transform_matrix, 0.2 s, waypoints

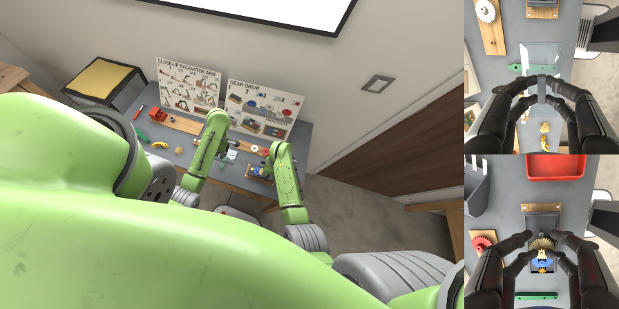R 398 -54 72, 0 0 -100, -100 -5 0, 27, tips 19 -22 146, 18 21 147, -18 13 146, -18 -14 146. L 384 199 156, 0 0 -100, -100 -4 0, 7, tips 19 11 146, 18 -12 146, -18 -11 146, -18 12 146. Base. Camera 88 23 865, 39 16 -91, 38 -93 0
right matrix: 0.052 -0.999 0.001 0.398 -0.999 -0.052 0.002 -0.054 -0.001 -0.001 -1.000 0.072; gripper: 0.027; thumb: 0.019 -0.022 0.146; index: 0.018 0.021 0.147; middle: -0.018 0.013 0.146; ring: -0.018 -0.014 0.146
left matrix: 0.043 -0.999 -0.003 0.384 -0.999 -0.043 0.000 0.199 0.000 0.003 -1.000 0.156; gripper: 0.007; thumb: 0.019 0.011 0.146; index: 0.018 -0.012 0.146; middle: -0.018 -0.011 0.146; ring: -0.018 0.012 0.146
base: 0.000 0.000 0.000

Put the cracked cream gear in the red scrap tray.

right matrix: 0.052 -0.999 0.001 0.398 -0.999 -0.052 0.001 -0.054 -0.001 -0.002 -1.000 0.083; middle: -0.018 0.008 0.145; ring: -0.018 -0.008 0.144
left matrix: 0.043 -0.999 -0.003 0.384 -0.999 -0.043 -0.001 0.199 0.000 0.003 -1.000 0.157; gripper: 0.000; thumb: 0.019 -0.020 0.127; index: 0.018 0.031 0.115; middle: -0.018 0.031 0.116; ring: -0.018 -0.029 0.116
